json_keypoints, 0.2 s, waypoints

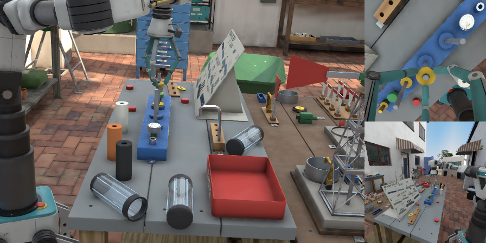R 455 -336 167, -1 0 -100, -98 17 1, 36, tips 0 -23 200, 22 13 199, -21 13 199. Base. Camera -60 -1663 574, 39 85 -36, 92 -40 6
{"arm": {"points": [456.1, -336.5, 287.5, 482.4, -341.1, 167.2, 427.4, -331.3, 167.8], "thumb": [0.0, -22.9, 199.5], "index": [22.2, 12.6, 199.5], "middle": [-21.0, 12.7, 199.4]}, "base": [0.0, 0.0, 0.000]}

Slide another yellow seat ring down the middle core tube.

{"arm": {"points": [456.3, -336.5, 240.1, 475.3, -339.8, 119.9, 434.9, -332.6, 120.3], "thumb": [0.0, -21.4, 199.3], "index": [18.8, 11.1, 198.6], "middle": [-18.4, 10.7, 199.0]}, "base": [-0.2, 0.0, 0.000]}
